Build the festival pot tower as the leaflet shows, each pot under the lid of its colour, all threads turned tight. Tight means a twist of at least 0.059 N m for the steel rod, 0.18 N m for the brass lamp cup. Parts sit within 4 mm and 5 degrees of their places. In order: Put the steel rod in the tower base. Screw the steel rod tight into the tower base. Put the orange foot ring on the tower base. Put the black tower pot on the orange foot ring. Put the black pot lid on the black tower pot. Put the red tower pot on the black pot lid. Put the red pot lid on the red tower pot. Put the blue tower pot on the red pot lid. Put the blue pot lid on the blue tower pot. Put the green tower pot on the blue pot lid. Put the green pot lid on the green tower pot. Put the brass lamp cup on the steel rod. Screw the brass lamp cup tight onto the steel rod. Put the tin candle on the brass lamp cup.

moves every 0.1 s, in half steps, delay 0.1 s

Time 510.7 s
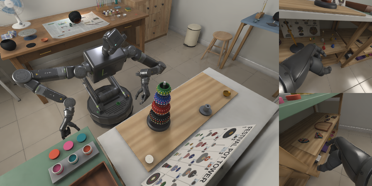C546 R391721362546577456429502430058t515497624i515597625m506544574r490541566l479539559e322646421 L498715432443573462442497582025t515481624i515427625m506456574r490460566l479461559e548710534

L467610529497536500500r500500502l500500501e490502548
L464610535500536500500e494498536
L463606539500534500500e496498524
L460602545499534499500e496498516
L456598549499536499500
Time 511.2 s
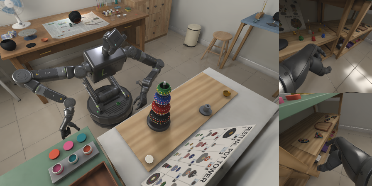C546 R391721362546577456429502430058t515497624i515597625m506544574r490541566l479539559e322646421 L490741439435573479470500595027t515482624i515424625m506456574r490460566l478461560e546711545

L453592558500536497500
L452586565500536497500
L449580571500534497500
L448574575500534497500
L445566581500534497500
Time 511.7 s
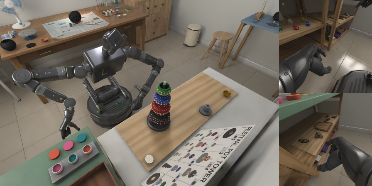C546 R391721362546577456429502430058t515497624i515597625m506544574r490541566l479539559e322646421 L478765455433574500501501600027t515482624i515424625m506456574r490460566l479461560e545711547

L444562585500534497500
L443558586500534497500
L443556586500532497500
L444552582500530497500
L448548578500528497500
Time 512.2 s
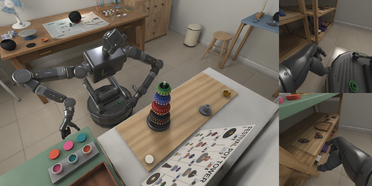C546 R391721362546577456429502430058t515497624i515597625m506544574r490541566l479539559e322646421 L466779474436575517526500597027t515482624i515424625m506456574r490460566l479461560e543713549

L454540566500524497500
L458536559499520499500e489514497
L460532553499516499500
L460530553500516500500
L460530556500516500500
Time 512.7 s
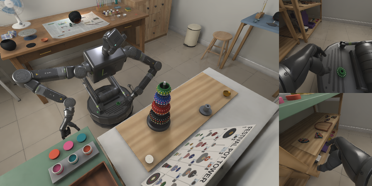C546 R391721362546577456429502430058t515497624i515597625m506544574r490541566l479539559e322646421 L454790492442577528545500590027t515482624i515424625m506456574r490460566l479461560e539717549

L462528552500514500500
L467524546500512500500
L475516535500510500500
L485508519
L493502507
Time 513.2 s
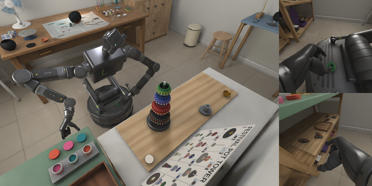C546 R391721362546577456429502430058t515497624i515597625m506544574r490541566l479539559e322646421 L447796502445576534553500585027t515482624i515424625m506456574r490460566l479461560e536720550

hold
hold
hold
L494514506t500499500i500502500
L485530510t500496500i500503500m500500499r500500499
L479542513t500499500i500501500m499500500
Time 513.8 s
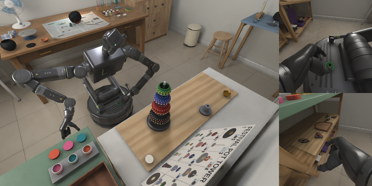C546 R391721362546577456429502430058t515497624i515597625m506544574r490541566l479539559e322646421 L446798504446576535554500584026t515482624i515424625m506456574r490460566l479461560e536721550

L482542510t500496500i500503500m500500499
L488538510501500499500t500501500i500500501m500500501
L492532506r500500501
L496528504i500499500e491512489
L496524504e493510487
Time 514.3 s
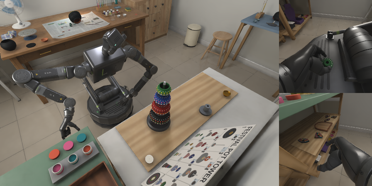C546 R391721362546577456429502430058t515497624i515597625m506544574r490541566l479539559e322646421 L442807506446576535554499584024t515480624i515425626m506456575r490460566l479461559e531726548

L497514503
hold
L500500500
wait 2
Lt500495500i500505500
hold
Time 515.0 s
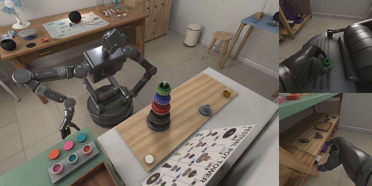C546 R391721362546577456429502430058t515497624i515597625m506544574r490541566l479539559e322646421 L442810506446576535554499584025t515481624i515426625m506456575r490460566l479461559e530727547

hold
Lt500501500i500501500
Lt500496499i500505499m500500499r500500499
Lt500492498i500509498m500500497r500500497l501500497
hold
Lt500492499m500500497r500500497
Li501509498m500500497r500500497l501500497
Lm500500497r500500497
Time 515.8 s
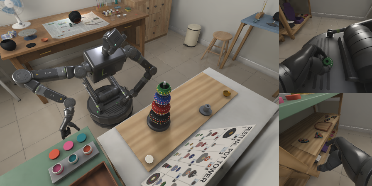C546 R391721362546577456429502430058t515497624i515597625m506544574r490541566l479539559e322646421 L442810506446576535554499584021t515478624i515428625m506456571r490460563l479461556e530727547

Lm500500497r500500497
Lt500495499i500506499m500500497r500500497l500500498
Lt500494499i500507499m500500497l500499498
Lt500493499i501508499m500500497r499499498
Lt500492498i501509498m500500497l500499499
Lr500499499l500499499
Lt500493499i500508499m500499498r500499499
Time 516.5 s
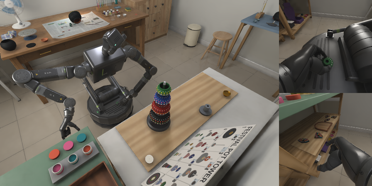C546 R391721362546577456429502430058t515497624i515597625m506544574r490541566l479539559e322646421 L442810506446576535554499584021t516478624i516428626m506456565r490460558l479460553e530727547

Lt500495499i500506499m500499499
L499498501499502499500t500497499i500503499m500500502r500500501l500500501
Lt500502500i500498500m500501507r500502503l501502503
L500498500500502500500t500505500i500495500m500501509r500501506l500501505
L500498500t500506500i500494500m500501508l500501504
L500496500m500500505r500500503
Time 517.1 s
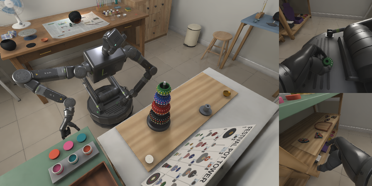C546 R391721362546577456429502430058t515497624i515597625m506544574r490541566l479539559e322646421 L442810506447577536555499584023t516479624i515427625m506457570r490460561l479461555e530727546

L500494500i500498500r500500502l500500502
L500482500r500500502
L499470501499498499500l500500502
L499460501496500496500r500500502
L500458500493502493500
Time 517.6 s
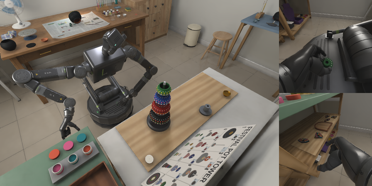C546 R391721362546577456429502430058t515497624i515597625m506544574r490541566l479539559e322646421 L442807506447577536555499584030t515484624i515422625m506457575r490460565l478461558e531726547

L500462497486508486500
L500470497481510479500
L500474497478512474500
L501474496475514471500
L503474494474514470500
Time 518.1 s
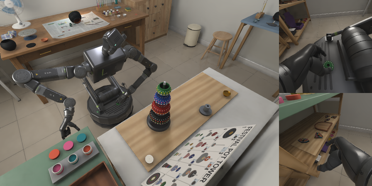C546 R391721362546577456429502430058t515497624i515597625m506544574r490541566l479539559e322646421 L442799505459587529560502580030t515484624i515422625m506457575r490460566l478461559e530724556

L503474494474514470500
L503476494474514470500
L501476496474514470500
L501476496475514471500
L500478497478512474500
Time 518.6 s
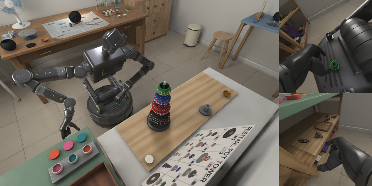C546 R391721362546577456429502430058t515497624i515597625m506544574r490541566l479539559e322646421 L444793503487599510570502571030t515484624i515422625m506457575r490460566l478461559e522724566

L501484496484510479500
L500488497488506486500
hold
hold
hold
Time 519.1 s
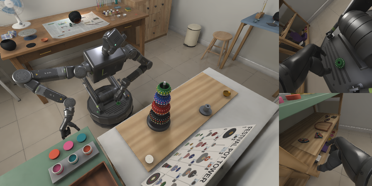C546 R391721362546577456429502430058t515497624i515597625m506544574r490541566l479539559e322646421 L444790502500600500574500567030t515484624i515422625m506457575r490460566l478461559e519725568

hold
hold
hold
L497500503
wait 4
Lt499503501i500496501m500500504
Lt499511502i503488502m499495522
Lt500521501i505478500m498473543
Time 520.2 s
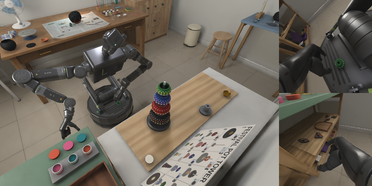C546 R391721362546577456429502430058t515497624i515597625m506544574r490541566l479539559e322646421 L444791502500600500574500567033t515486624i515420626m506457577r490460566l478461559e519725568

Lt500523498i506479498m499448544
L501498501t501517497i506485497m500448528
Lm502462508
Lt500504499i502497499m502482500
hold
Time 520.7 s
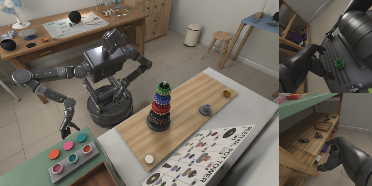C546 R391721362546577456429502430058t515497624i515597625m506544574r490541566l479539559e322646421 L444791502500600500574500567096t515511623i523396625m505402626r490460566l478461559e519725568

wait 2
Lm500499500
Lt500495501i500503501m500502500
L499502501t500489501i500511501m500508500
L497506503t500484501i500516501m500513500
L496512507t500486500m500513500
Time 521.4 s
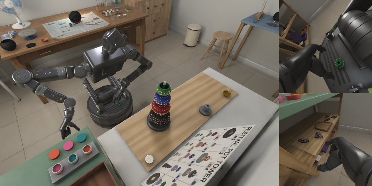C546 R391721362546577456429502430058t515497624i515597625m506544574r490541566l479539559e322646421 L444791502500600500574500567084t515502624i523405625m507402625r490460566l478461559e519725568

L495514509t500487500i500511500m500512500
L495516509t500487500i500512500m500512500
L495518509t500485500i500512500m500512500
L493520510t500487500i500512500m500512500
L493520510t500491500i500510500m500512500
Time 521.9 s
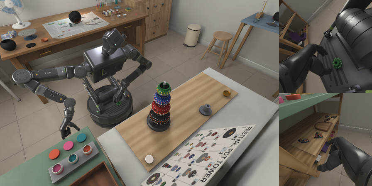C546 R391721362546577456429502430058t515497624i515597625m506544574r490541566l479539559e322646421 L443795504500600500574500567048t515483624i523422625m506419625r490460566l478461559e518725569

L493520510t500499500i500505500m500506500
L495518509t500498500i500503500m500505500
L497518509t500499500m500501500
L497516509t500501500
L496514507t500499500i500501500m500501500
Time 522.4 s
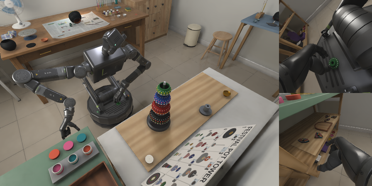C546 R391721362546577456429502430058t515497624i515597625m506544574r490541566l479539559e322646421 L442800506500600500574500567033t515477624i523430625m506428625r490460566l478461559e515726569

L494510506t500493499i500504499m500504499r500499498l501500499
L496508504t500499500i500501500m499500500r500499500l501500500
Li500499500m500501500
L500502503t500502501r500500501
Lt500501500i500499500
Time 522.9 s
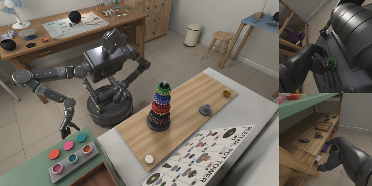C546 R391721362546577456429502430058t515497624i515597625m506544574r490541566l479539559e322646421 L441802507500600500574500567031t515476624i523431625m506430625r490459566l479461559e514726570

hold
hold
L501506501
L500516503501500499500e500506492
L499520501
L499520501
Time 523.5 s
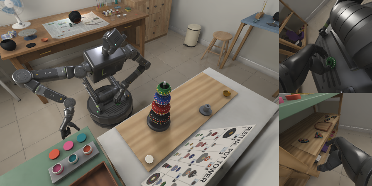C546 R391721362546577456429502430058t515497624i515597625m506544574r490541566l479539559e322646421 L441805507500600501574499567031t515476624i523430625m506430625r490460566l479461559e514727569

L501516501
L501514501
L500512500
L500510500
L500506500
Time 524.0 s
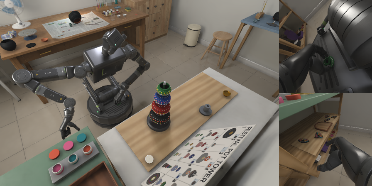C546 R391721362546577456429502430058t515497624i515597625m506544574r490541566l479539559e322646421 L441809507500600501574499567031t515476624i523430625m506430625r490460566l479461559e514728568

L500504500
hold
hold
hold
Lt500495500i500504500m500504500
hold
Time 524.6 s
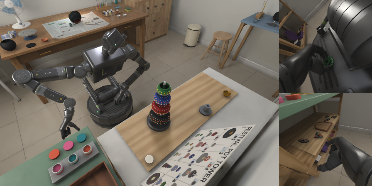C546 R391721362546577456429502430058t515497624i515597625m506544574r490541566l479539559e322646421 L441809507500600501574499567031t515477624i523431625m506431625r490460566l479461559e513728568

Lt500501500m500504500
Lt500501500i500504500m500504500
Li500504500m500504500
Li500504500m500499500
Li500505500
Li500505500
Lt501495499i500502499m500503499r500500499
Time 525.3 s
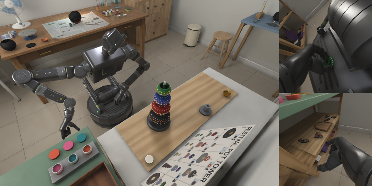C546 R391721362546577456429502430058t515497624i515597625m506544574r490541566l479539559e322646421 L440809507500600500574500567026t515477625i524436626m506435625r490460566l479461559e513728568

Lt501490498i499503498m500506499r500500497l500500498
Lt501487497i499504498m500507498
Lr500500497l500500497
Li499506499r500500497
Ll501500498
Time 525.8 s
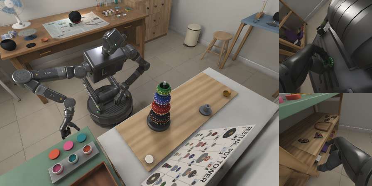C546 R391721362546577456429502430058t515497624i515597625m506544574r490541566l479539559e322646421 L441809507500600501574499567022t515474624i524437625m507437625r490460563l479460557e513728568

Lr500500497l501499498
hold
Lr499500497l500500498
Ll500500498
Lr500499497l500500498
hold
Ll500499499
hold
